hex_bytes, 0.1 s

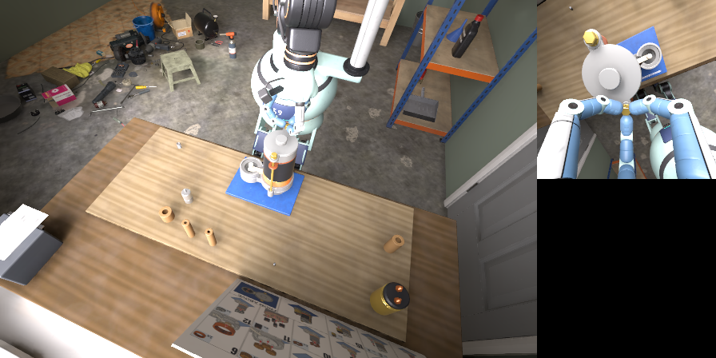R 63 430 448, -4 99 -12, -27 10 96, 12, tips 0 -14 133, 12 6 132, -12 7 132. Base. Camera 1438, 3 82 57, 100 -4 0

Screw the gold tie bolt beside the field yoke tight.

800800800800800800E06800800800800800800800800800800800800
